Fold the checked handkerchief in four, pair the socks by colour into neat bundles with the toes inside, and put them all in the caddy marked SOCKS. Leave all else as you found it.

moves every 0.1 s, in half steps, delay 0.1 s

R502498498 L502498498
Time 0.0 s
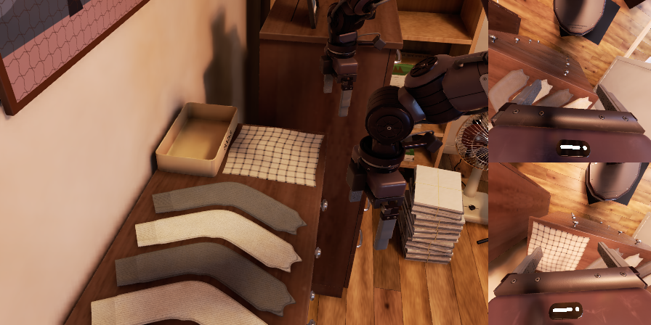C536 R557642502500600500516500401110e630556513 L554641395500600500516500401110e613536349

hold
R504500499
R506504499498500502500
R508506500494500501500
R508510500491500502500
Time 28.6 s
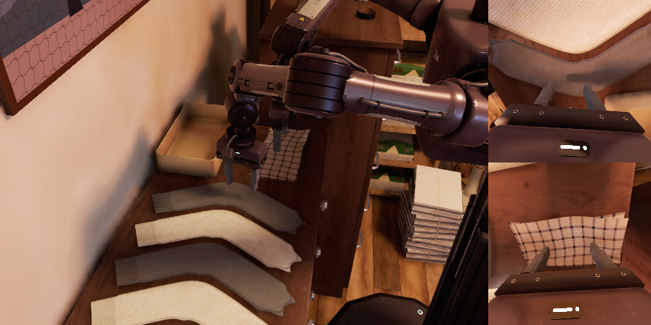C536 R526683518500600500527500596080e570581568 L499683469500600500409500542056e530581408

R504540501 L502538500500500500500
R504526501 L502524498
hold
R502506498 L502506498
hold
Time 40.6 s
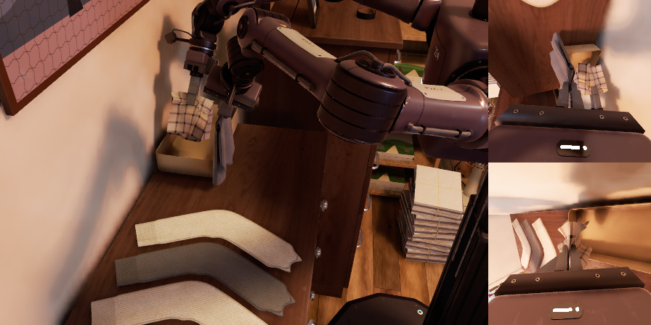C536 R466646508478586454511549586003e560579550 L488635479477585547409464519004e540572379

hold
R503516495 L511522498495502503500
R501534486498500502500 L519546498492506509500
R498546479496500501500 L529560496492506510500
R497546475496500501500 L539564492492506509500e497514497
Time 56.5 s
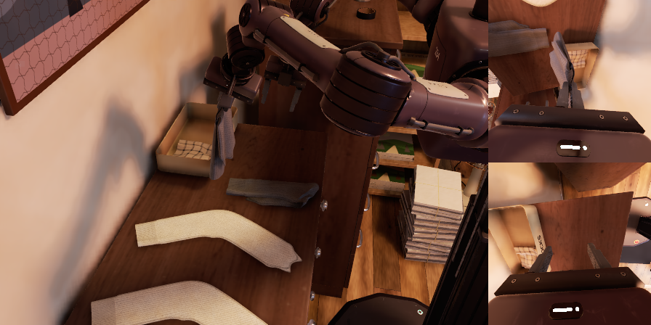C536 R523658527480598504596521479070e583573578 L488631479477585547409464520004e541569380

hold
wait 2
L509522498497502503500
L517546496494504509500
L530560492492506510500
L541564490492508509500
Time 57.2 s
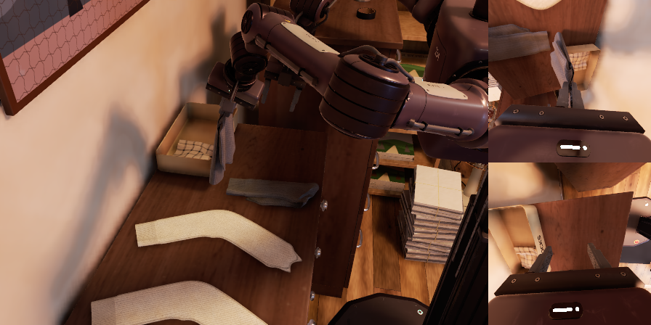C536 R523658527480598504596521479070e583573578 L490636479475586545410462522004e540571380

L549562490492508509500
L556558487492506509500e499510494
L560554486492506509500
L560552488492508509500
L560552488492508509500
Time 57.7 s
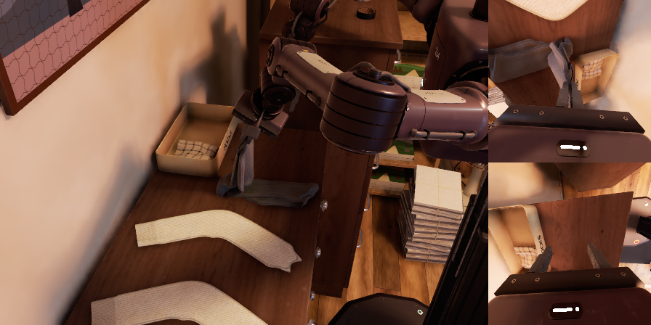C536 R523658527480598504596521479070e583573578 L505654475470587540416456532004e540576377

L560554486492506509500
L560554486492506509500
L560552488492508509500e488510518
L560552488490508510500
L560552488490506510500
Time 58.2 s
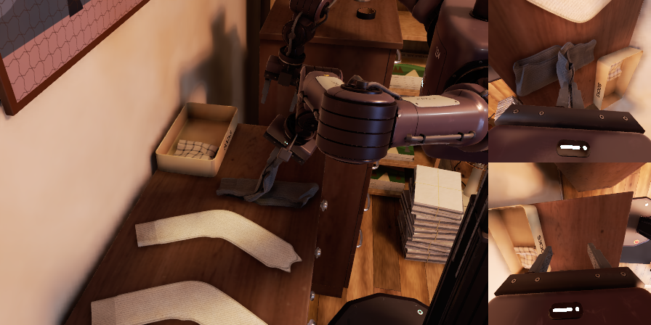C536 R523658527480598504596521479070e583573578 L520669472466587535422453541004e537579380

L562552487492506509500
L562548487492508509500
L556538487492508509500
L545526491492506509516e485508542
L526512495495504505500
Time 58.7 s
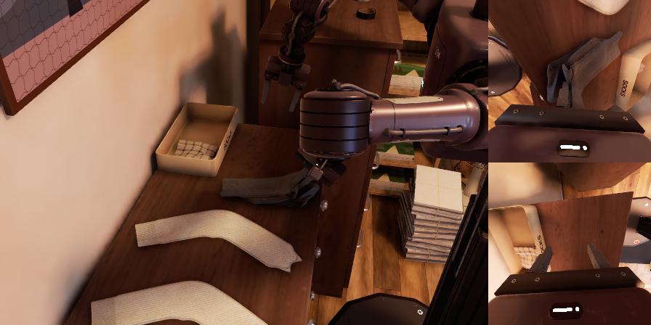C536 R523658527480598504596521479070e583573578 L536682469460587531429450550004e532585390

L509502498
hold
hold
hold
hold
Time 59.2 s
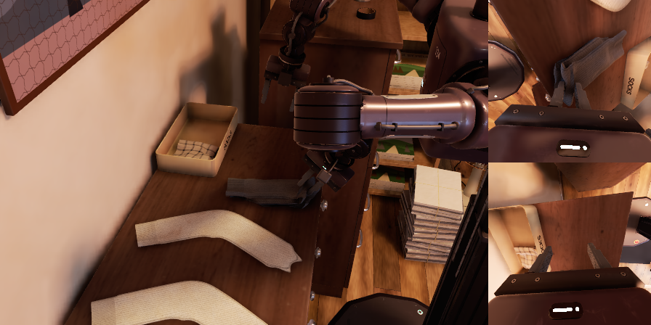C536 R523658527480598504596521479070e583573578 L538683468459586530430450551020e532585391

hold
hold
R501502486500498498500e487490485 L517474489498500498518
R500504471499498496500e477482473 L525450477497498495500
R499506459499498496500e470486467 L504440464492494488500
R498508451499496496500e465494464 L474444451488490479500
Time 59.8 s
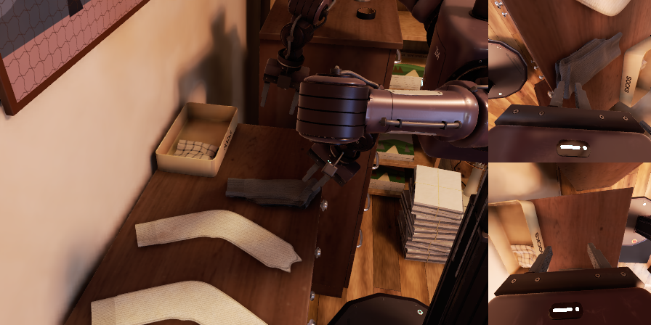C536 R523659522482598504596518480070e580570574 L540674464463589526427455551030e535578387

R495512446499496494500 L451462432487488475500
R494512443499498494500 L439486420485488474518
R494512441499498494500 L435498412485488474500
R496512442499498496500 L437500413485488476500
R498512442499496496500e469488446 L438500415487488477500e520502474
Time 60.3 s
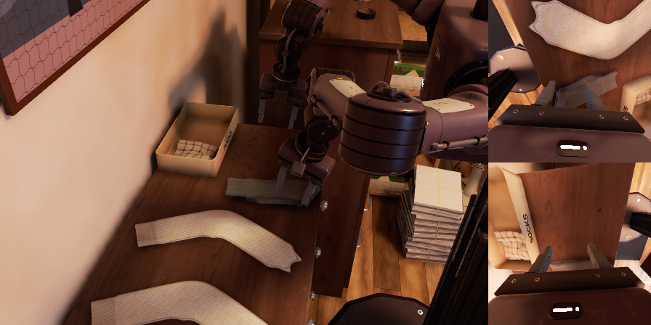C536 R521663506488599503598512483070e569571563 L523670443484598511414480547056e546578367

R500510445499496496500e473482443 L440500416487488477500e510496490
R497510446499498496500e472496447 L438498415488490481500
R497512446499498496500 L438498415489492485500
R496512444499496496500 L438500415491496492500
R495512446499496496500 L438500415497498497500
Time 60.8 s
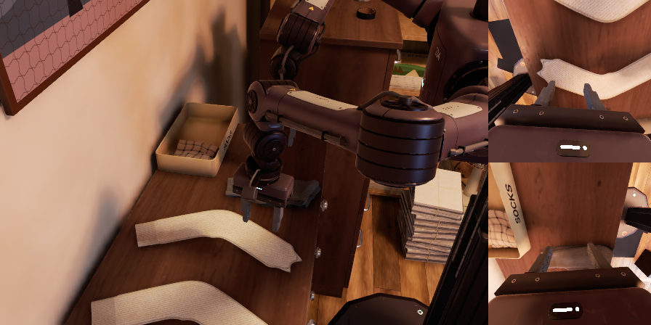C536 R519666492492600502599508486070e563570551 L507670422499600501409499541056e548577364

R497510446497498495500 L438500415
R500510445497498495500 L438500415
R499510449499498496500 L438500415e497498503
R497510454499498494500 L441498420
R498508463499496494500 L448496430
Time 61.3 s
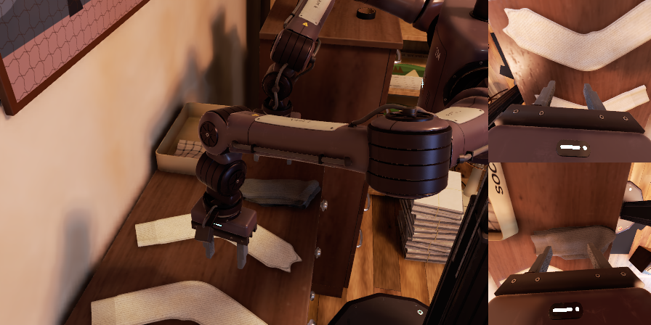C536 R518669476498600501599502488070e556574535 L488670395500600500408500540056e550579361

R500506471499496496500 L459498444
R503504486 L478498471
hold
L503496503
hold
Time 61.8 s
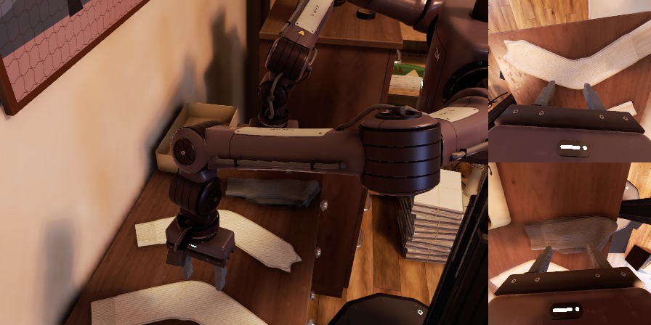C536 R517671472500600500599500490070e555576531 L482670388500600500408500540056e549579363

hold
R500498500
hold
L503498503
hold
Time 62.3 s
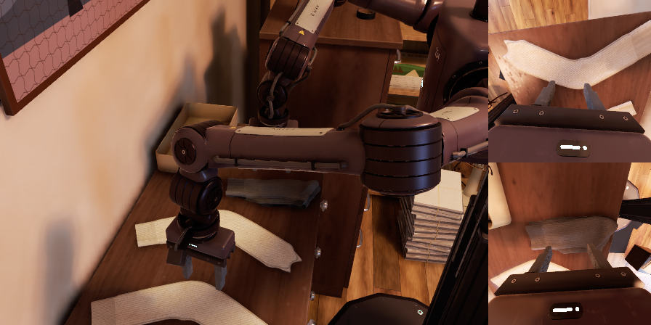C536 R517671471500600500599500490070e555576531 L482671387500600500408500540056e549579363

hold
hold
hold
R503518503500498500500 L503518503
R505538505500496500500e495516493 L503538503500502500500
R505550507500494500500 L502552502
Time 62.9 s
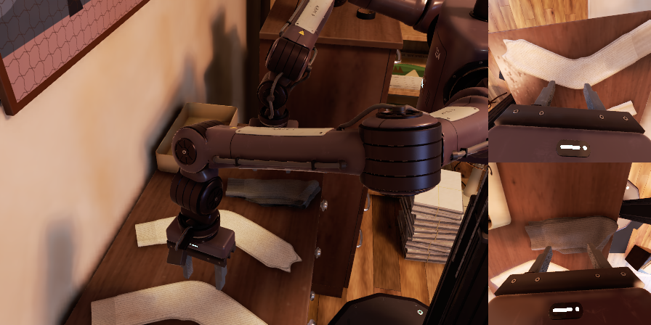C536 R517673472500600500600500491070e555577530 L482673388500600500408500540056e548581363

R505554507498494500500 L500556502500502500500e484534509
R505554505498494500500 L503558503e487540505
R503548505 L503552503500502502500e489538506
R503536503 L503538503
R503524503 L504524501
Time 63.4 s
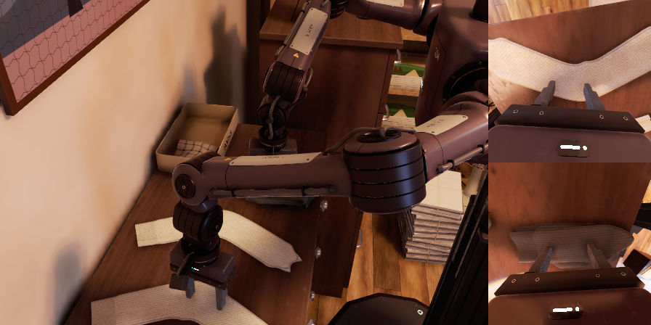C536 R518688473501600500600499495070e553585530 L481689388500600500409500542056e546589364

R503512503 L503510503
R503508503500500500490 L504508501500500500490
R503508503500500500490 L502508500500500498490
R503508503500500500490 L502508500500500498490
R503508503500500500490
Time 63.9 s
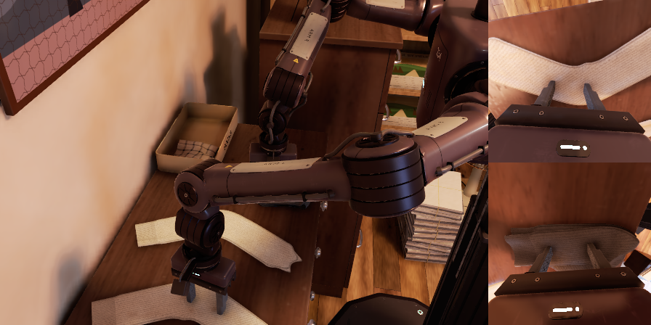C536 R518689473500600499600500495064e553585530 L481690388500600500409500542056e545590364

R502508502500500500490
R502508502500500500490 L504506501500500500490
R502508502502500500490 L504506501500500500490
R502508502502500500490 L504508501500500500490
R502508502500500500490 L504508501500500500490
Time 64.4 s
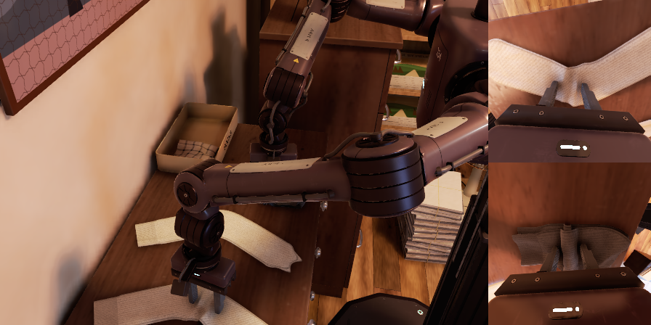C536 R518689473500600500600500496041e553585529 L481690388500600500409500542042e545590364

R502508502500500500490 L504506501500500500490
R502508502500500500490 L502508502500500500490
R502508502500500500490 L502508502500500500490
R502510502500500500490 L502506500500500500490
R503510503500500500491 L504506501500500500491
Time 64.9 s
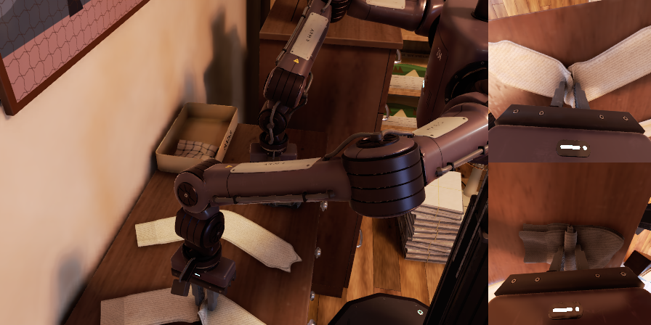C536 R518689473500600500600500496018e553585529 L481690388499600500409499542017e545590364

R503508503500500500492 L504508501500500500493
R503508503500500500494
R502510502500500500494
R502510502500500498494
R503508503500500498495
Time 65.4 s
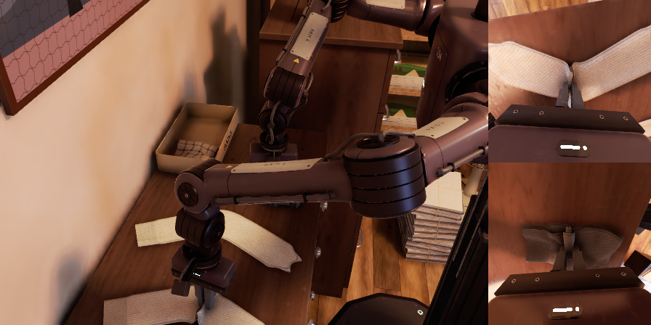C536 R518689473500600500600500496010e553585529 L481690388499600500409499542005e545590364

hold
hold
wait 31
R502492502500502502500 L504484501502500498500
R502470502501502504500 L502460500505500497500
R503442503502502509500 L502426502509500494500
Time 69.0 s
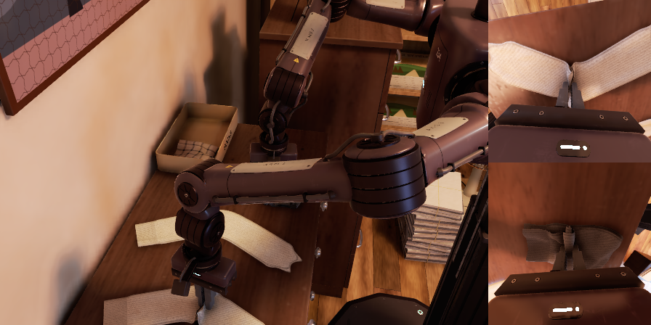C536 R518688473499600500600501496010e553585530 L482689388500600501409500542005e546590364

R505418503501504515500 L505402503514500493500
R507408504501504516500e517442514 L507392504516500493500
R505406505503504515500 L505392503518500494500e499456512
R495410513503504515500 L504392501516500493500e493452521
R484418527501504515500 L501394504516502491500e491444533
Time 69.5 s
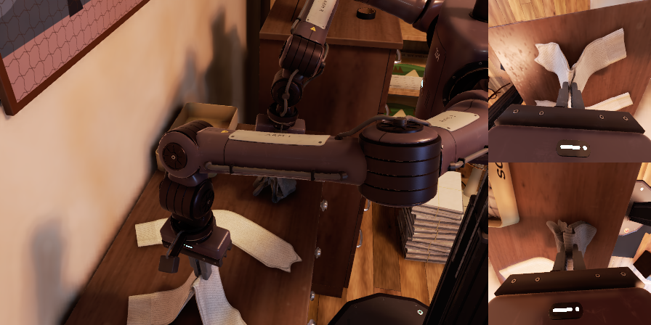C536 R518665473486599502599514493010e559568536 L482661388506599515409499542005e549578363

R472434547501504515500 L502400519516500491500e488434545
R462452563503504515500 L504404538516500493500e491432551
R456472574503504517500 L509424565516500493500e490452547
R453488578503504517500 L512448586516500493500e485470540
R452498580503504517500 L512476599516500493500e487490524
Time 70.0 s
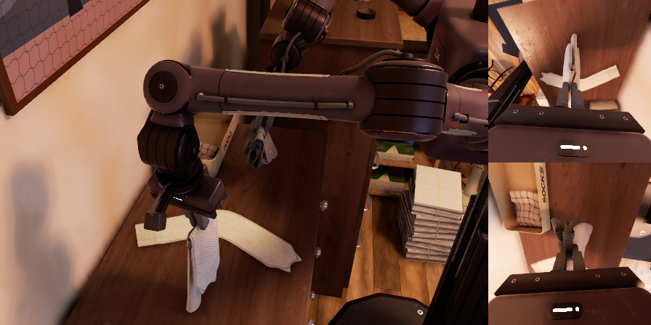C536 R508651489472596504595528490010e565562547 L482637399513594530409499542005e549564372

R451500577501504516500 L510494604515498497500e488508508
R451500575501504516500 L512502605509494504500e496520489
R453498578503504517500 L514502605508492512500e503524478
R455496578503502517500 L514498607507492516500e500524482
R452498580503502517500 L512496607507490516500e491526494
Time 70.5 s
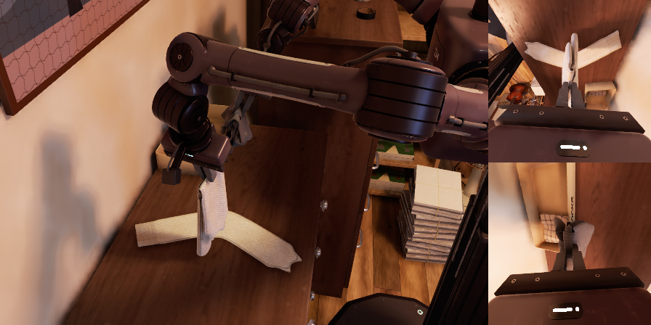C536 R493651510459591507590542488010e570564558 L484636427509591540408493538005e549568368

R452500582503504517500 L510496608505490515500
R452500580503504517500 L508500608505490515500
R450498579503504517500 L510500608507490516500
R451500577501504516500 L512498607507490516500
R454498574500504518500 L512498605505490515500e475496540
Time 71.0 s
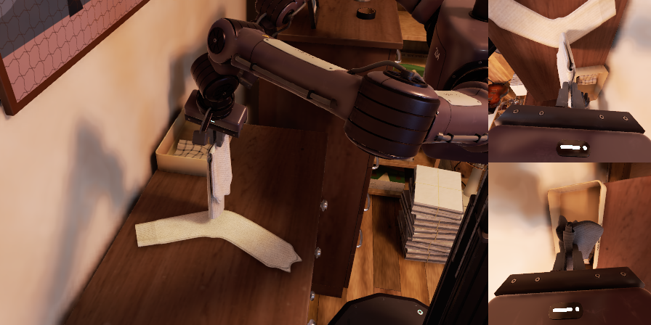C536 R479651531446584510583555486010e574568567 L486635456492589544407478529005e545571372

R458498573502504519500e508534528 L511498601505492515500e474494546
R464496562503504517500 L508498586505492515500e477498540
R474498546503504515500 L507498565505490513500e481502533
R487498522502502511500 L505498534504494509500e490502516
R497496503
